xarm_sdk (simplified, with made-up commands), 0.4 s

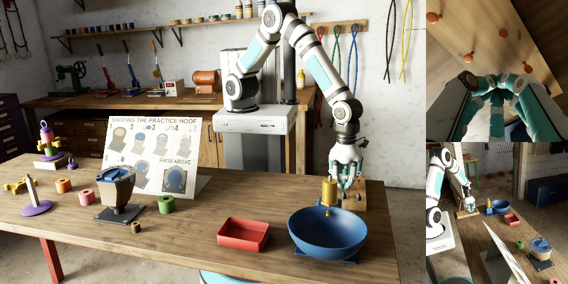R 366 433 50, 0 0 -100, 100 -2 0, 4, tips 0 -10 146, 9 -3 147, 6 8 147, -6 8 147, -10 -3 147. Base. Camera 1463 436 596, -87 -37 -33, -36 93 -9
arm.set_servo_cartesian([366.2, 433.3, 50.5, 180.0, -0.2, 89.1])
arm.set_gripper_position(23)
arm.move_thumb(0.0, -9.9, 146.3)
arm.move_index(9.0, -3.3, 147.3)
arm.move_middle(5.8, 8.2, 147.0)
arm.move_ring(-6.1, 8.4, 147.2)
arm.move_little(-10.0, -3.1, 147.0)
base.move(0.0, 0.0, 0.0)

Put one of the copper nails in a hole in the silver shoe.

arm.set_servo_cartesian([369.9, 422.3, 89.8, 179.8, -0.9, 88.1])
arm.set_gripper_position(0)
arm.move_thumb(0.0, -3.2, 142.7)
arm.move_index(-3.1, 0.6, 139.8)
arm.move_middle(-1.2, -1.0, 140.7)
arm.move_ring(1.4, -2.0, 139.9)
arm.move_little(1.5, 0.6, 140.1)
base.move(-0.1, 0.2, 0.0)
